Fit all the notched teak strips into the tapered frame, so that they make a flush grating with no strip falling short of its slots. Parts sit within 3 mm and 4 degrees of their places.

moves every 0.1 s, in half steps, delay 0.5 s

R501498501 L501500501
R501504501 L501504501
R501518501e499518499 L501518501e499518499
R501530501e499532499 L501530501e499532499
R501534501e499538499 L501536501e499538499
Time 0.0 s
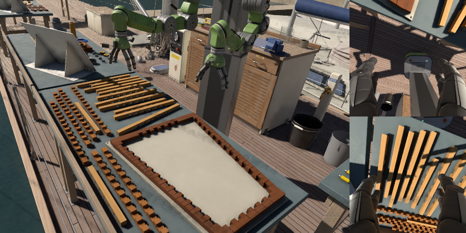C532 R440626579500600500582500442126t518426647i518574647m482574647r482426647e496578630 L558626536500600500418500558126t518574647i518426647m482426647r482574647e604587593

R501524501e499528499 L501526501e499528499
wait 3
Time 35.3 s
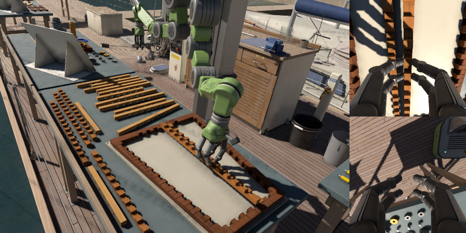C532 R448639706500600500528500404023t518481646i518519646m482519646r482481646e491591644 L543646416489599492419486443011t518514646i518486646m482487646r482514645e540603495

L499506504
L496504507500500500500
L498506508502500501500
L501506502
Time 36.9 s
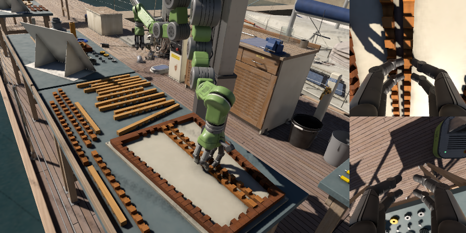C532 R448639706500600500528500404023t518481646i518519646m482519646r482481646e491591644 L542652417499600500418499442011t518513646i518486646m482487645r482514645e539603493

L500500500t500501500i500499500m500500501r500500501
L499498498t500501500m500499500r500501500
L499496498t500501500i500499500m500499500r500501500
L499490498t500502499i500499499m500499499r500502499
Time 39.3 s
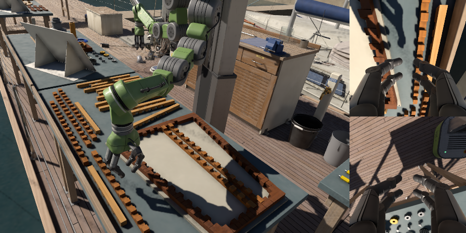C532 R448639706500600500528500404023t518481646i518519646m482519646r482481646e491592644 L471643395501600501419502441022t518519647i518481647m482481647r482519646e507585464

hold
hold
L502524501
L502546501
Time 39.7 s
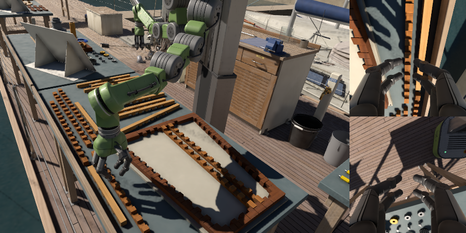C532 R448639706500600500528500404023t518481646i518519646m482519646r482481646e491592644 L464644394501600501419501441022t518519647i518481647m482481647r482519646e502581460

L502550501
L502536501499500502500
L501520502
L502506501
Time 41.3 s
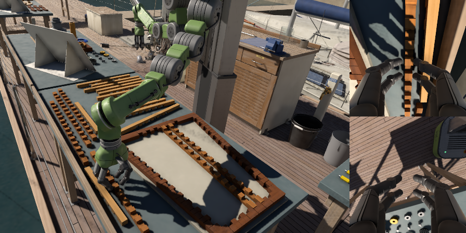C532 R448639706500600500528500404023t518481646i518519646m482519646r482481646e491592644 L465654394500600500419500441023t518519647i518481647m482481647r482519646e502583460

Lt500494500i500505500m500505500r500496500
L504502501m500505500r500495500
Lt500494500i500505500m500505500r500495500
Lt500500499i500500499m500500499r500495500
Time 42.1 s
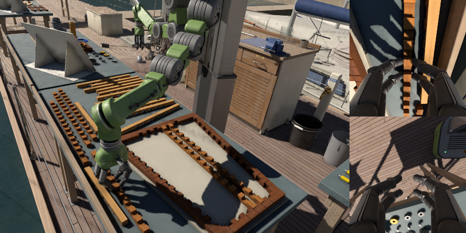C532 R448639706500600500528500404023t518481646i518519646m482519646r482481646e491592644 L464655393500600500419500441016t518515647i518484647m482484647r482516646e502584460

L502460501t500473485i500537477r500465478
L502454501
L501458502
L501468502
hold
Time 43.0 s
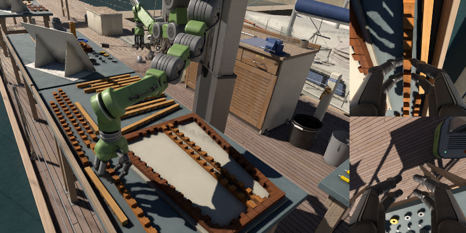C532 R448639706500600500528500404023t518481646i518519646m482519646r482481646e491592644 L464648393500600500419500441011t518513646i518486646m482486646r482513646e502582461

hold
hold
L501496502
hold
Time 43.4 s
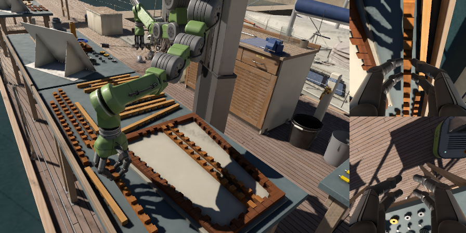C532 R448639706500600500528500404023t518481646i518519646m482519646r482481646e491592644 L464645393500600500419500441011t518513646i518486646m482486646r482513646e502581461

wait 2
L523494515
L543488529498500501500
L567486549497500503500
L581484559496500505500
L589488566496500505500
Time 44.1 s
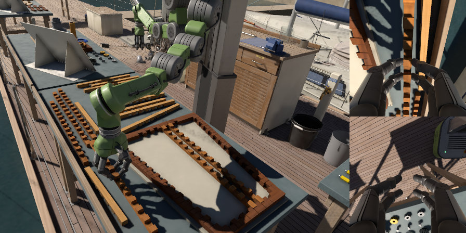C532 R448639706500600500528500404023t518481646i518519646m482519646r482481646e491592644 L464644394500600500419500441011t518513646i518486646m482486646r482513646e502581461

L590492568496500505500
L590498568499500504500
L589502566499500504500
L589506566497500503500
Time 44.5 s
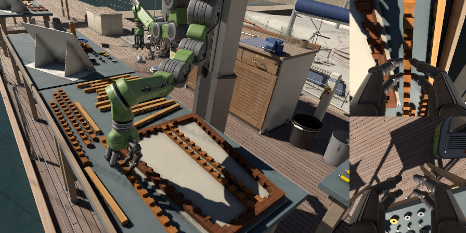C532 R448639706500600500528500404023t518481646i518519646m482519646r482481646e491592644 L474642400498600498419497441011t518513646i518486646m482486646r482513645e508589468

L589508568497500503500
L589514568499502504500
L583518564499502504500
L568518553499500502500
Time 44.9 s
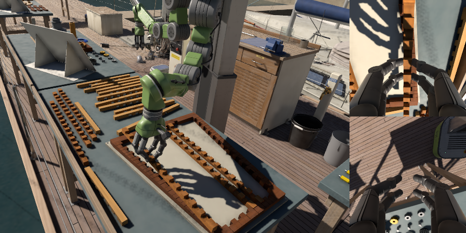C532 R448639706500600500528500404023t518481646i518519646m482519646r482481646e491592644 L490641412494600495420492441011t518513646i518486646m482486646r482513645e521599484

L549516537499500502500
L527510521500500500500
hold
hold
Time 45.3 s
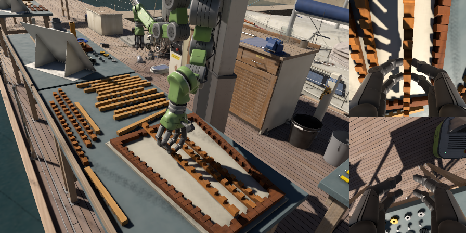C532 R448639706500600500528500404023t518481646i518519646m482519646r482481646e491592644 L510643427490599493420487442011t518513646i518485646m482486646r482513645e531605501

hold
Lt500474486
hold
L502500499
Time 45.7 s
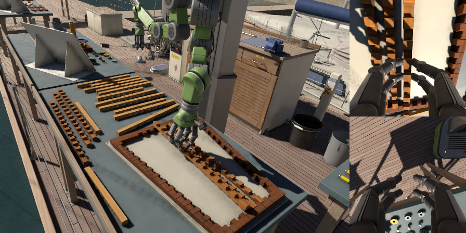C532 R448639706500600500528500404023t518481646i518519646m482519646r482481646e491592644 L519646434488599492420486442011t518513646i518485646m482486646r482513646e535607512

hold
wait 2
L500502500
L500508500
L500510500
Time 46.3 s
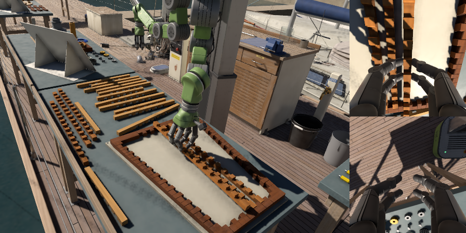C532 R448639706500600500528500404023t518481646i518519646m482519646r482481646e491592644 L519646434489599492420486442011t518513646i518486646m482486646r482513646e535607512

L502510501
L502510501
L506508495
L507504492498500499500
L506504493
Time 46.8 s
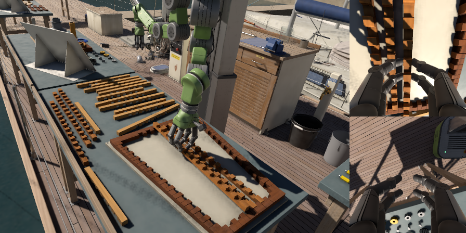C532 R448639706500600500528500404023t518481646i518519646m482519646r482481646e491592644 L518647434489599492420486442011t518513646i518486646m482486646r482513646e535607512

L504506499498500499500
L504504501499500498500
L505506504502500494500
L502506501505500491500
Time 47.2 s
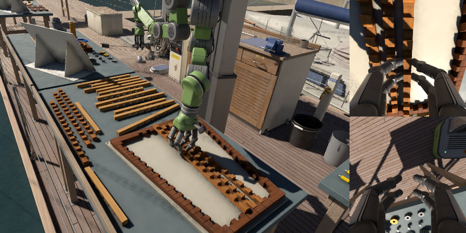C532 R448639706500600500528500404023t518481646i518519646m482519646r482481646e491592644 L519649433489599492420486442011t518513646i518485646m482486646r482513646e535608512

L498508499510500488500
L498512499510500486500
L498510499508500488500
L500506500504500493500
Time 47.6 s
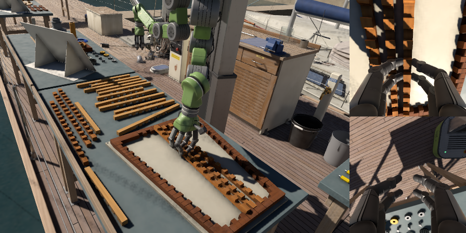C532 R448639706500600500528500404023t518481646i518519646m482519646r482481646e491592644 L520650433490599491420487442011t518513646i518486646m482486646r482513645e535609512

hold
hold
L502502501500500500500t500485494i500523489m500522490r500479490
L502504499t500499499i500502499m500502499r500498499
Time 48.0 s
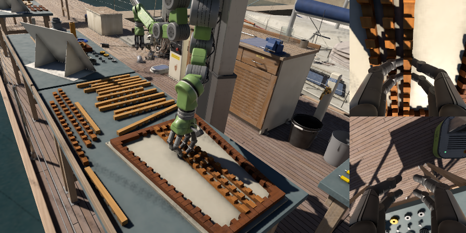C532 R448639706500600500528500404023t518481646i518519646m482519646r482481646e491592644 L519652433499600497419497441011t518513646i518486646m482486646r482513646e534607509

L501502498t500501500i500499500m500499500r500501500
L499500498t500501500i500499500m500498500r500501500
L499498498t500501500i500498500m500498500r500501500
L500492500t500502500i500498500m500498500r500502500
L496474501500498500500m500498500
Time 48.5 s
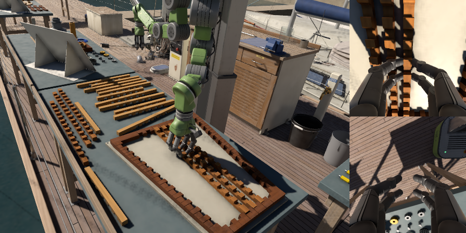C532 R448639706500600500528500404023t518481646i518519646m482519646r482481646e491592644 L519652433501600499419500441012t518513646i518486646m482486646r482513646e534607507

L483456501500494500500
L448458506500482500500t500502500r500502500
L413470512499468502500i500499500
L396480515499462502500t500502500r500502500
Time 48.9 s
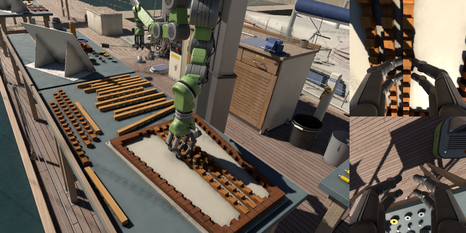C532 R448639706500600500528500404023t518481646i518519646m482519646r482481646e491592644 L519652433501600499419500441016t518515646i518483646m482483646r482515646e533606507

Re500502500 L391486518502460501500e469488485
Re500494500 L393492525502460501500e467486486
L393492529501460502500
L396494534499460502500
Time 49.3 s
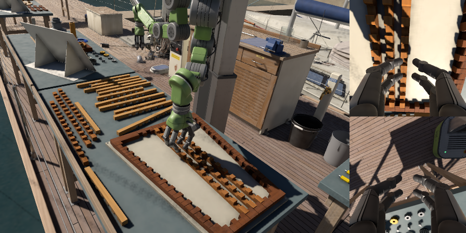C532 R448639706500600500528500404023t518481646i518519646m482519646r482481646e491592644 L514645434501600499423500437020t518517646i518482646m482481646r482517646e532604506

L396494536499458502500
L397496539501460502500
L397496539501460502500
L396496541499460502500
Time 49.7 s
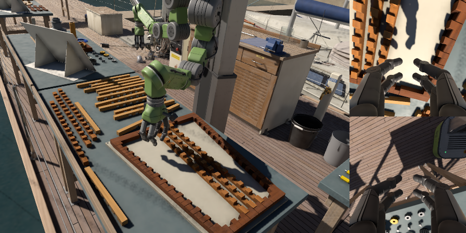C532 R448638706500600500528500404023t518481646i518519646m482519646r482481646e491592644 L491642438502600499444500417022t518519646i518481646m482481646r482519646e526602503

L399498539499460502500
L398498541501460504500
L398500541501458504500
L400500542499458502500
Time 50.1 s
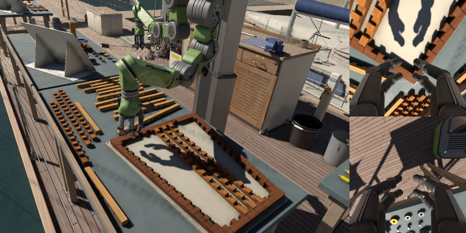C532 R448639706500600500528500404023t518481646i518519646m482519646r482481646e491591644 L469641445502600500470500405022t518519646i518481646m482481646r482519646e516602500

L400502542499460502500
L398502541499460502500
L398504541499460504500
L400508542499460504500
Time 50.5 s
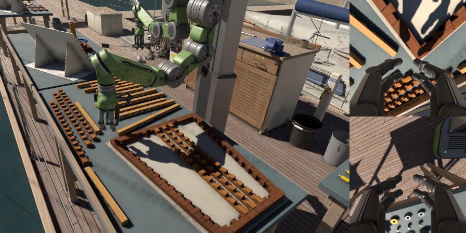C532 R448639706500600500528500404023t518481646i518519646m482519646r482481646e491591644 L447641454501600500499500400022t518519646i518481646m482481646r482519646e504603498

L405510539501462504500
L422508531501468504500
L443506523499476502500
L471504512499486502500
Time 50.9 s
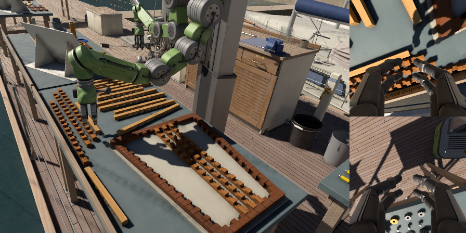C532 R448639706500600500528500404023t518481646i518519646m482519646r482481646e491591644 L425642463502600500528499404022t518519646i518481646m482481646r482519646e490601498

hold
hold
L504498495
hold
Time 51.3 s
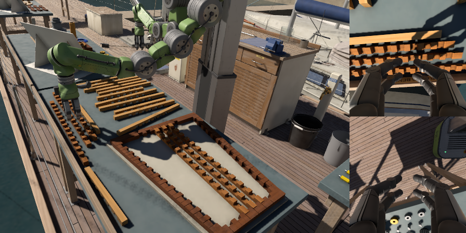C532 R448639706500600500528500404023t518481646i518519646m482519646r482481646e491591644 L407644470501600500550500414023t518519646i518481646m482481646r482519646e476593499

L502498499500504500500
L503500497500518500500
L506500495500534500500
L506498493500550500500
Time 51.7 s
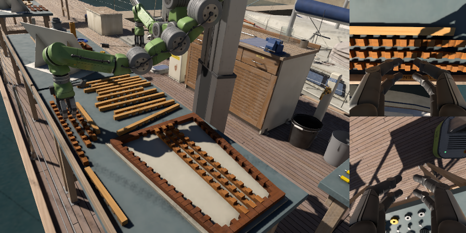C532 R448639707500600500528500404023t518481646i518519646m482519646r482481646e491591644 L401644473501600500558499418023t518519646i518481646m482481646r482519646e473591499

L508498494500564500500
L506498493502570501500
L506498493502572501500
L506498493500572500500
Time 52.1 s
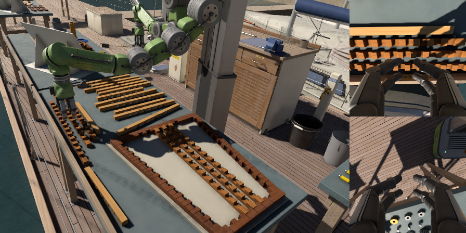C532 R448639706500600500528500404023t518481646i518519646m482519646r482481646e491591644 L401644473500600500556500417023t518519646i518481646m482481646r482519646e473590499

L508500494500572500500
L508500494500572500500
L506498493499570502500
L506498493499570502500
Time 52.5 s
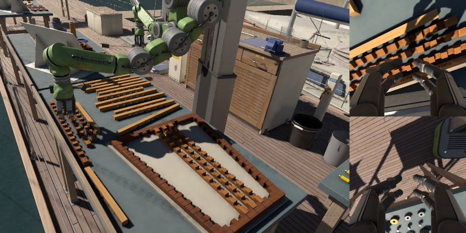C532 R448639706500600500528500404023t518481646i518519646m482519646r482481646e491591644 L402644472500600500520500402023t518519646i518481646m482481646r482519646e473590499

L508500494500572500500
L506498493500572500500
L506498493500572500500
L506498493500572500500
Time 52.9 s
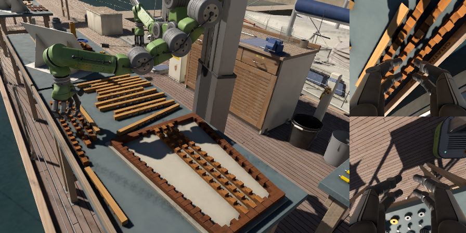C532 R448639706500600500528500404023t518481646i518519646m482519646r482481646e491591644 L402645470500600500462500407023t518519646i518481646m482481646r482519646e474590498

L508500494500572500500
L506498493500572500500
L506498493500572500500
L506498493500572500500
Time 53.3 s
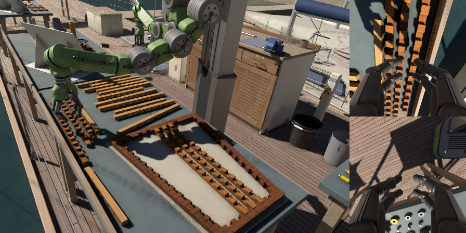C532 R448639706500600500528500404023t518481646i518519646m482519646r482481646e491591644 L403644469500600500421500438023t518519646i518481646m482481646r482519646e475590498

L508500494500570500500
L508500494500570500500
L506498493500572500500
L506498493500572500500
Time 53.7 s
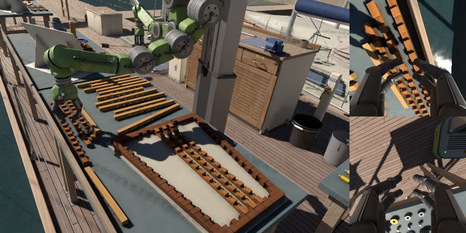C532 R448639706500600500528500404023t518481646i518519646m482519646r482481646e491591644 L404644468500600500401500486023t518519646i518481646m482481646r482519646e475589497

L506498493500570500500
L506500495500558500500
L505498497502542501500
L505498497502524501500
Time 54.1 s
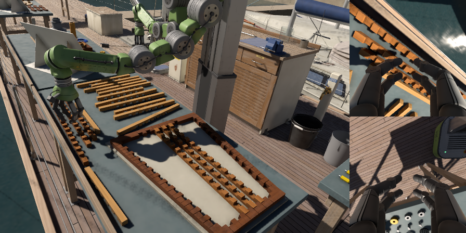C532 R448639706500600500528500404023t518481646i518519646m482519646r482481646e491591644 L405645467500600500407500536023t518519646i518481646m482481646r482519646e476588497

L502498499500508500500
hold
hold
hold
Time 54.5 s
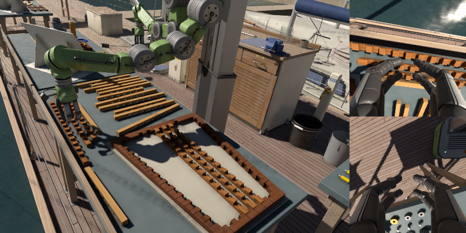C532 R448639706500600500528500404023t518481646i518519646m482519646r482481646e491591644 L406644466501600500431501573023t518519646i518481646m482481646r482519646e476587496

hold
L504498499
hold
hold
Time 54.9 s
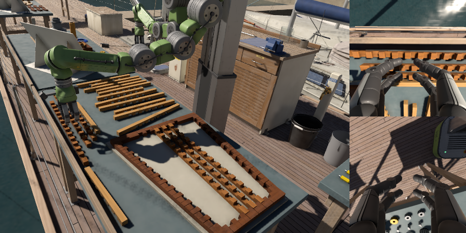C532 R448639706500600500528500404023t518481646i518519646m482519646r482481646e491591644 L406644466501600500443500582023t518519646i518481646m482481646r482519646e476586496

hold
L492498498
L487496496
L488496497
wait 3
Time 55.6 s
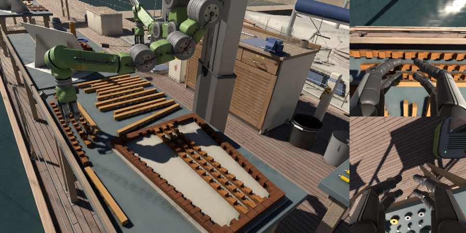C532 R448639706500600500528500404023t518481646i518519646m482519646r482481646e491591644 L406644466501600500442500582023t518519646i518481646m482481646r482519646e476586496

B498501500
B494502499
B491502499
hold
hold
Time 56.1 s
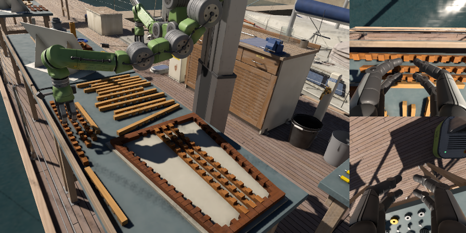C532 R448639706500600500528500404023t518481646i518519646m482519646r482481646e491591644 L403644465501600500442500582023t518519646i518481646m482481646r482519646e474584496

hold
L496504499500500500500
hold
hold
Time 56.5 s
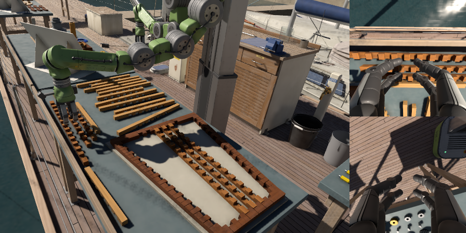C532 R450639707500600500528500404023t518481646i518519646m482519646r482481646e493591644 L405644465501600500443500582023t518519646i518481646m482481646r482519646e476584496

hold
hold
hold
hold
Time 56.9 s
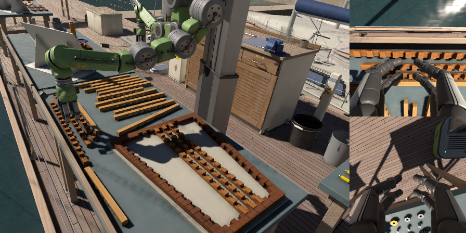C532 R450639707500600500528500404023t518481646i518519646m482519646r482481646e493591644 L406644465500600500443500582023t518519646i518481646m482481646r482519646e477584496

L500500500500498500500
L502500501500484500500
L501498502500466500500
L501498504500448500500
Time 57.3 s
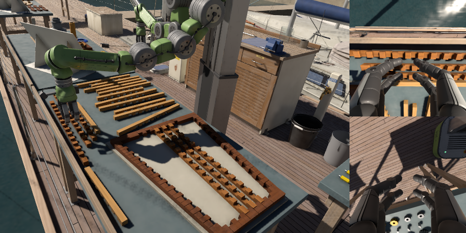C532 R451639707500600500528500404023t518481646i518519646m482519646r482481646e493591644 L406644465500600500443500582023t518519646i518481646m482481646r482519646e477585496

L499498504500436500500
L499498504500430500500
L499500504500428500500
L498498506499428502500
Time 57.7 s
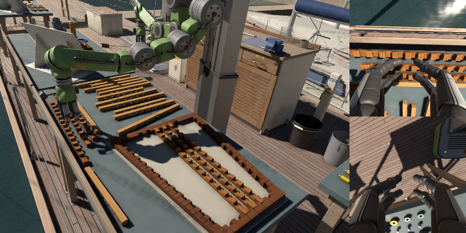C532 R450639707500600500528500404023t518481646i518519646m482519646r482481646e493591644 L406644466500600500439500579023t518519646i518481646m482481646r482519646e477585496

L498498506499428502500
L498500506500428500500
L499498504500430500500
L499498504500430500500
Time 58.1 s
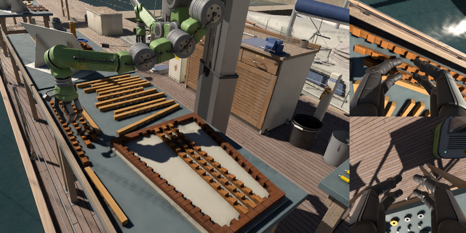C532 R451639707500600500528500404023t518481646i518519646m482519646r482481646e493591644 L405644467501600500412500547023t518519646i518481646m482481646r482519646e476585496

L498500506500428500500
L498498506500428500500
L498500506500428500500
L498500506500428500500
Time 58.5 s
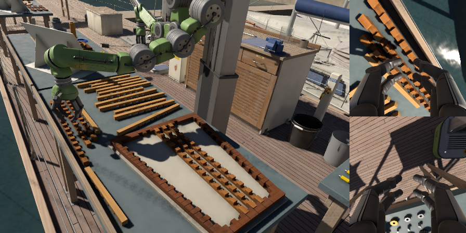C532 R450639707500600500528500404023t518481646i518519646m482519646r482481646e493591644 L404644468500600500400500496023t518519646i518481646m482481646r482519646e476586497

L498498506500428500500
L499496504499428502500
L499498504499430502500
L499500504502430501500
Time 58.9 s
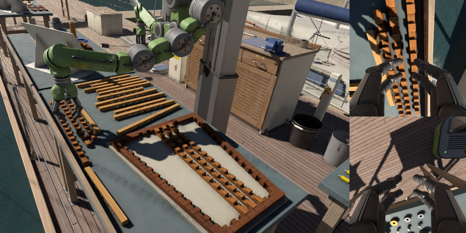C532 R450639707500600500528500404023t518481646i518519646m482519646r482481646e493591644 L403644469500600500415500447023t518519646i518481646m482481646r482519646e475587497

L499500504502428501500
L499500504500428500500
L498498506500428500500
L498498506500428500500
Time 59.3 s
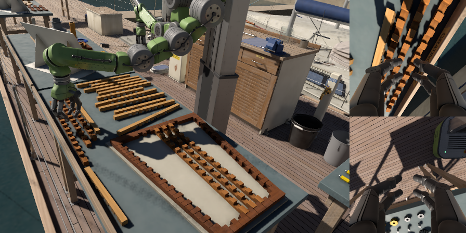C532 R450639707500600500528500404023t518481646i518519646m482519646r482481646e493591644 L402644470500600500447500415023t518519646i518481646m482481646r482519646e474587498

L500500506500432500500
L499498504500444500500
L499496502500458500500
L502498501500476500500
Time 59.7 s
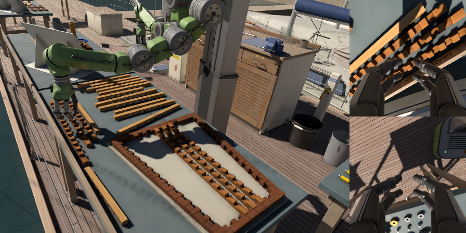C532 R450639707500600500528500404023t518481646i518519646m482519646r482481646e493591644 L402644471500600500496500400023t518519646i518481646m482481646r482519646e474587498

hold
hold
L516494482
L527490464499498502500
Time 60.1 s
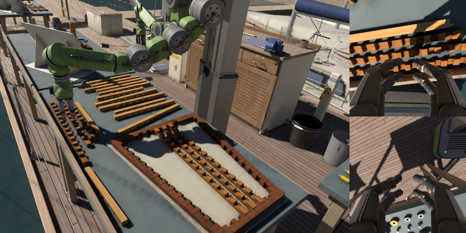C532 R450639707500600500528500404023t518481646i518519646m482519646r482481646e493591644 L401644472500600500548500412023t518519646i518481646m482481646r482519646e473587499

L534496456
L531504459502498501500
L520506475
hold
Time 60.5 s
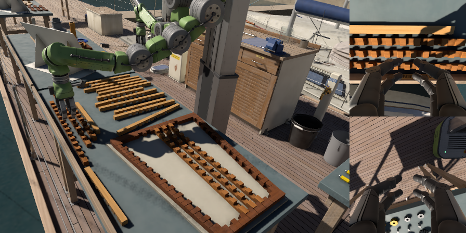C532 R450639707500600500528500404023t518481646i518519646m482519646r482481646e493591644 L401644472500600500557500418023t518519646i518481646m482481646r482519646e473587499

hold
hold
hold
hold
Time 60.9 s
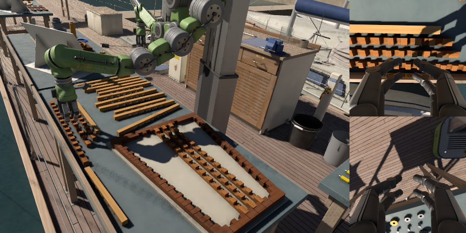C532 R451639707500600500528500404023t518481646i518519646m482519646r482481646e493591644 L406644465500600500558500419023t518519646i518481646m482481646r482519646e477590496

B500499499
B500497497
hold
hold
